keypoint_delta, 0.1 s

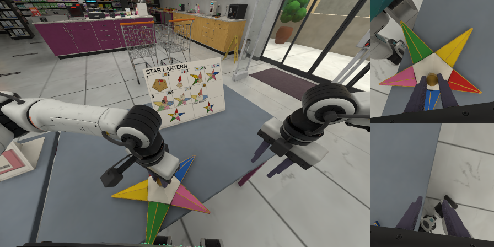R 263 398 188, 0 100 0, 54 0 -84, 50. L -80 420 150, 0 100 0, -86 0 51, 27. Base. Camera 496, 0 72 70, 100 0 0

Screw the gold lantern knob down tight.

R500500500 L500503500520500509480500491 B500500500
